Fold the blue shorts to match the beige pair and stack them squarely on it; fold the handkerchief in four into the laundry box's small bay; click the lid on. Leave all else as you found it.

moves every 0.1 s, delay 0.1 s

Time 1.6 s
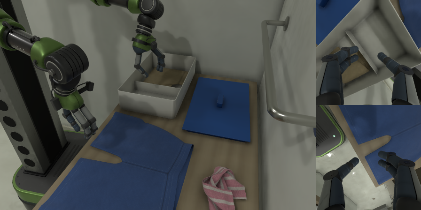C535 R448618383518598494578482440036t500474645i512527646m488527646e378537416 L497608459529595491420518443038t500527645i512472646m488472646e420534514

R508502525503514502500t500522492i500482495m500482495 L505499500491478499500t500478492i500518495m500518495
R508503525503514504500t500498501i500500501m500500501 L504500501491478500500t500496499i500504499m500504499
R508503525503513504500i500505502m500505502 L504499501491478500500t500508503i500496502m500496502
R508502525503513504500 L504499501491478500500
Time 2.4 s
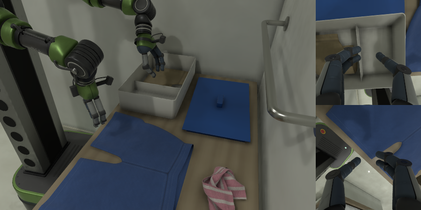C535 R453620400508600495556491417035t500473646i512525647m488525647e380537415 L501608460535593488461503408035t500527646i512475647m488475647e412536518

R507503521503512503500 L503499501492481500500
R507503520503511503500 L503499501492481499500
R506503519503511503500 L503499501493482499500
R506503519502510503500 L503499501493483499500
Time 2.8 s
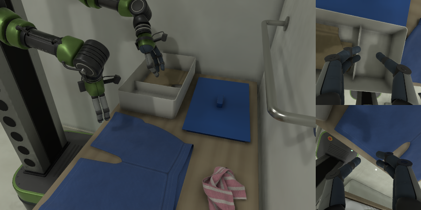C535 R456621407504600497544496410035t500473646i512526647m488526647e382537415 L502608460538592488483494402035t500527646i512474647m488474647e408536520

R505503518502510503500 L503499501493484500500
R505503517502509502500 L503499501493485500500
R503502513502507502500 L502499501495489500500
hold
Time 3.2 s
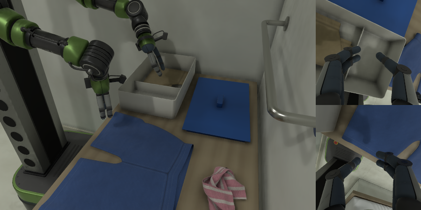C535 R457622413500600499533499406035t500473646i512526647m488526647e384537414 L504608460540591488501486401035t500527646i512474647m488474647e406536521

R500500503501502500500
L499500500500499500500
hold
hold
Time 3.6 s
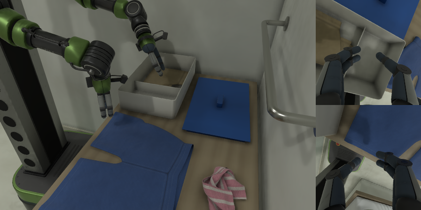C535 R457623414500600500532500405035t500473646i512526647m488526647e384537414 L504608460540591488503485401035t500527646i512474647m488474647e406536521

hold
R500499501 L499499503 B500499499
R502499504500499500500 L500499506 B500498497
R503499509500498500500 L500499511500499500500 B500496494
R505500513500497500500 L501499516500498500500 B501494490
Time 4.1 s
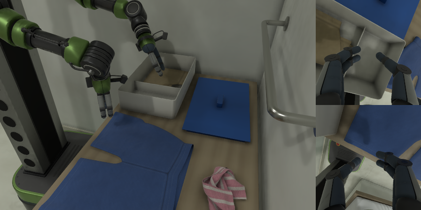C535 R457622414500600500532500405035t500473646i512526647m488526647e384537413 L504608460540591488503485401035t500527646i512474647m488474647e406537520

R506500517500497500500 L502499522500497500500 B501492487
R508500521500497499500 L502499527500496499500 B501491485
R509500525500496500500 L503500532500495499500 B501489482
R510499528500495500500 L502500536500495500500 B501488480
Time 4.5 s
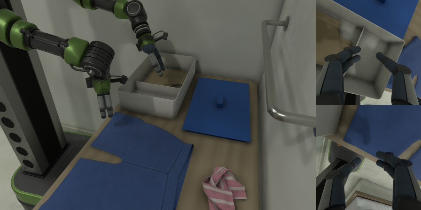C535 R457623413500600500531500405035t500473646i512526647m488526647e383536409 L504608459540591487502485401035t500527646i512474647m488474647e404537517

R511499530500495500500 L503499538500495500500 B501487479
R512499532500495499500 L503499540501495500500 B501487478
R512500533500494499500 L503499542501494500500 B501486477
R513500534501494500500 L504499542500494500500 B501486477
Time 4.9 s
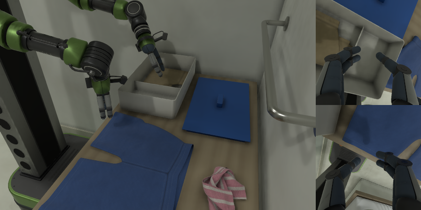C535 R457623413500600499531499405035t500473646i512526647m488526647e382536404 L504607459540591487502485401035t500527646i512474647m488474647e402537511

R512499533501494500500 L503500542500494500500 B501486477
R512499532501495500500 L504500541500494500500 B501487478
R511499530500495500500 L503500539501495500500 B501488479
R510499528500496500500 L502500536501495500500 B501489481
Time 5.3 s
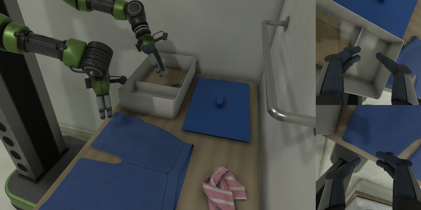C535 R457623412500600500531500405035t500473646i512526647m488526647e382535399 L504608458540591487503485401035t500527646i512474647m488474647e400537503

R509499526500496500500 L503499532500496499500 B501490483
R508499522500497499500 L503499527500496499500 B500491486
R507500518500497500500 L502499523500497500500 B500493489
R505499513 L500499517 B500495492
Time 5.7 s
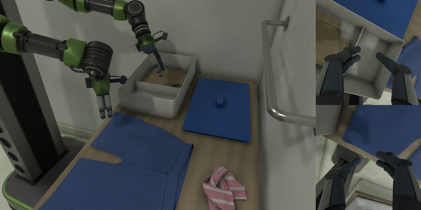C535 R457623413500600499531499405035t500473646i512526647m488526647e382534396 L504608459541590487503485401035t500527646i512474647m488474647e398536498

R503499509501498500500 L500499511500499500500 B501497495
L501500506
R501500504 L501500504 B500499500
R500500504 L500500504 B500498500
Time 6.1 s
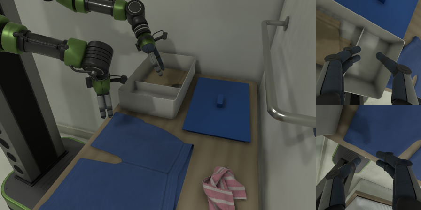C535 R457623413500600500532500405035t500473646i512526647m488526647e383534395 L504608460541591487503485401035t500527646i512474647m488474647e398536497

R500499504 L499499504 B501497500
R500499504 L499499504 B501496500
R501499505 L501499505 B501495500
R501500507 L502499507 B501494500
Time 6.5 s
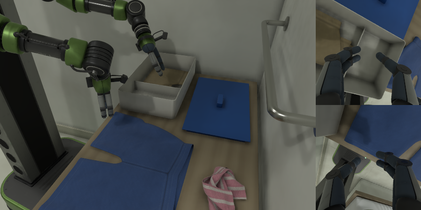C535 R458623414500600500532500405035t500473646i512526647m488526647e383534394 L504608460541591487503485401035t500527646i512474647m488474647e398536495

R501500508 L501499508 B501493500
R501500509 L501500510 B502492500
R501499511 L501500511 B502490500
R502499512 L502499512 B502489500
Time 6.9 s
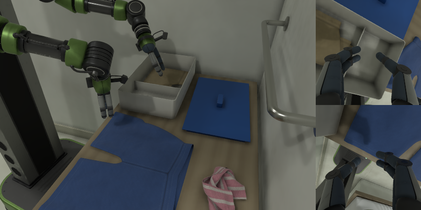C535 R457623414500600500532500405035t500473646i512526647m488526647e384534391 L504608460541590487503485401035t500527646i512474647m488474647e398536491

R503499513 L503499512 B502489500
R502499513 L502499513 B503488500
R502500515 L503499515 B503487500
R503500516 L503499516 B503486499
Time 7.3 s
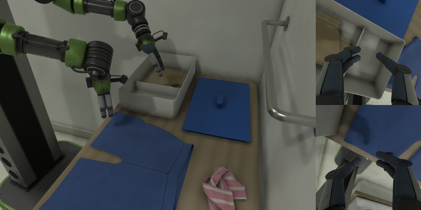C535 R457623413500600500532500405035t500473646i512526647m488526647e384533388 L504608460541590487503485401035t500527646i512474647m488474647e397536485

R504499517 L503499517 B503486499
R504499517 L504499518 B503485500
R503499518 L504499518 B503485500
R503500518 L504499519 B503484500
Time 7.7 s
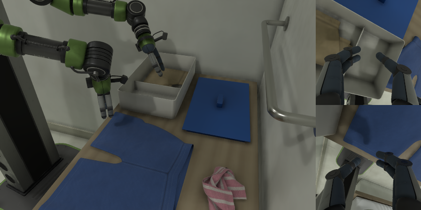C535 R457623413500600500532500405035t500473646i512526647m488526647e385533383 L504608459541590487503485401035t500527646i512474647m488474647e397537479

R504499519 L504499519 B503484500
R504499520 L504499519 B503483500
R504499520 L504499520 B503483500
R504499520 L504499520 B504483500
